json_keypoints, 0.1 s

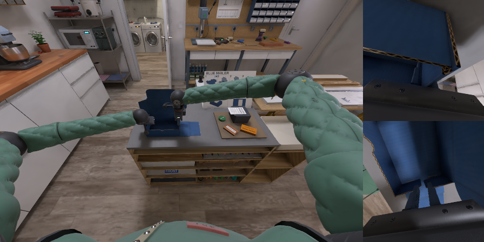R 729 1 835, 9 0 -100, 100 -1 9, 21. L 763 218 787, 55 0 -84, 1 100 0, 9. Base. Camera 141 0 1429, 71 -2 -71, -3 -100 0
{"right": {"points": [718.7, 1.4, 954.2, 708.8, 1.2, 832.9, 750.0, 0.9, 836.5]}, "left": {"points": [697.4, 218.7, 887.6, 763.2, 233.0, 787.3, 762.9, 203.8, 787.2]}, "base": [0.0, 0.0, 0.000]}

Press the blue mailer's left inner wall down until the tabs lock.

{"right": {"points": [718.0, 0.7, 947.5, 708.3, 0.2, 826.1, 749.5, 0.0, 829.9]}, "left": {"points": [697.5, 217.8, 868.9, 762.7, 230.4, 768.1, 762.5, 203.9, 768.1]}, "base": [0.0, -0.1, 0.000]}
